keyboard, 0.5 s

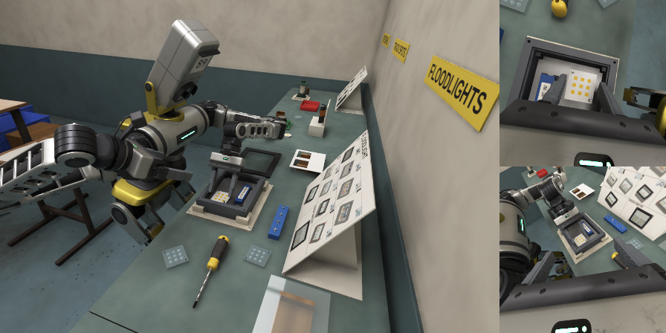R -173 318 537, 57 53 63, 73 4 -69, 110. L -75 509 704, -18 82 -54, -94 0 33, 59. Base. Camera 566, 2 50 86, 100 -4 0

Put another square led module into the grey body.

L> d37 r35 w19 i3 q9 j1 z15
